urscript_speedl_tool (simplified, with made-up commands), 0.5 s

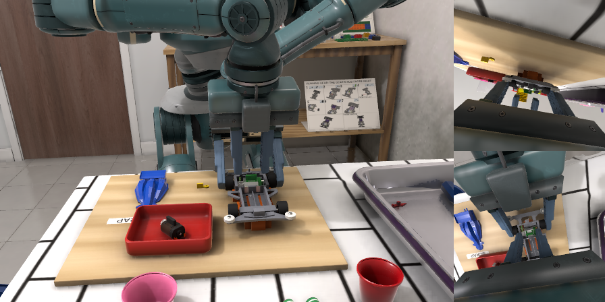R 27 218 494, -2 98 21, 100 1 5, 27. L 26 248 509, 2 60 -80, 100 1 3, 74. Base. Camera 283, -1 37 93, 100 3 0

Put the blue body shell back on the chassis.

right: speedl(in_tool([0.003, -0.191, -0.018, -0.01, -0.06, 0.00]), a=5)
right: rq_move(145)
left: speedl(in_tool([0.000, 0.000, 0.000, 0.00, 0.00, 0.00]), a=5)
left: rq_move(102)
set_base([0.000, 0.000, 0.000])
